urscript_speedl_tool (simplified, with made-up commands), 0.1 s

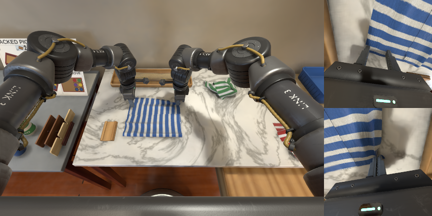R 84 629 489, 0 100 1, 0 -1 100, 2. L -158 629 498, 0 100 0, 1 0 -100, 46. Base. Head 0 54. Camera 1463, 0 81 58, 100 0 0

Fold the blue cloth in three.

right: speedl(in_tool([0.000, 0.000, 0.000, 0.00, 0.00, 0.00]), a=5)
right: rq_move(255)
left: speedl(in_tool([0.000, 0.000, 0.000, 0.04, 0.00, 0.00]), a=5)
left: rq_move(157)
set_base([0.000, 0.000, 0.00])
set_head([0.00, 0.00])
